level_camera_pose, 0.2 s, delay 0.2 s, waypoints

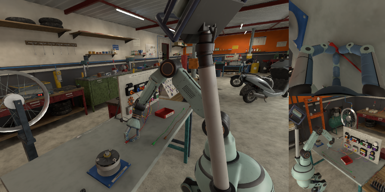R -134 526 759, -34 80 -49, 44 60 67, 11, tips 0 -13 133, 12 6 133, -13 6 132. Base. Camera 1333, -1 28 96, 100 5 0
R467631440466580451544560567011t500500500i500500500m500500500 B500500500

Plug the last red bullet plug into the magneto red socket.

R467632439465580451545561566004t500499500i496499500m507498501 B500501500
